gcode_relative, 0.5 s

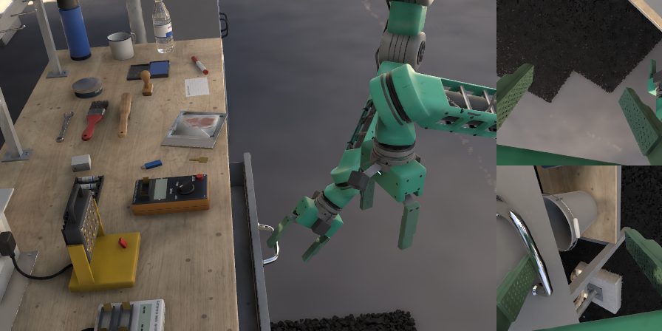R 375 -102 22, 61 -13 -78, -76 17 -63, 104. L 345 212 345, 0 0 -100, 0 -100 0, 104. Base. Camera 823 802 991, -30 -76 -58, -91 40 -6

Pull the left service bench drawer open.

T1 G91 G1 X-113.5 Y33.8 Z8.0 A2.5 B12.4 C9.8 S104.0
T2 G91 G1 X4.0 Y-3.1 Z-0.6 A-0.2 B-0.1 C0.0 S104.0
